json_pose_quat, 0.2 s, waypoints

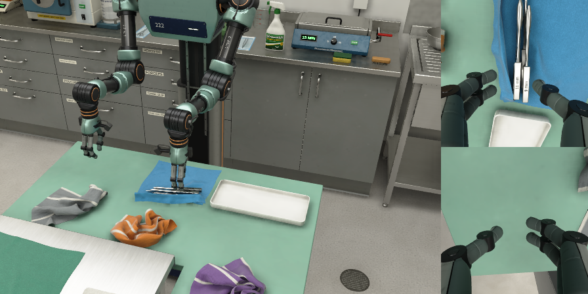R 496 -190 933, 1 0 -100, 100 0 1, 31, tips 0 -24 145, 12 24 147, -12 24 146. L 550 167 925, 0 0 -100, -98 -18 0, 48, tips 0 33 145, 12 -32 147, -12 -32 146. Base. Camera 1707 678 1884, -80 -26 -55, -31 95 1
{"right": {"position": [0.496, -0.190, 0.933], "rotation": [0.001, 0.707, 0.708, 0.004], "gripper": 0.031, "thumb": [0.000, -0.024, 0.145], "index": [0.012, 0.024, 0.147], "middle": [-0.012, 0.024, 0.146]}, "left": {"position": [0.550, 0.167, 0.925], "rotation": [0.001, -0.768, 0.640, -0.001], "gripper": 0.048, "thumb": [0.000, 0.033, 0.145], "index": [0.012, -0.032, 0.147], "middle": [-0.012, -0.032, 0.146]}, "base": [0.000, 0.000, 0.000]}

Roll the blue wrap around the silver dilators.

{"right": {"position": [0.496, -0.188, 0.933], "rotation": [0.002, 0.707, 0.708, 0.003], "gripper": 0.032, "thumb": [0.000, -0.025, 0.146], "middle": [-0.012, 0.024, 0.147]}, "left": {"position": [0.551, 0.169, 0.925], "index": [0.012, -0.032, 0.146]}}
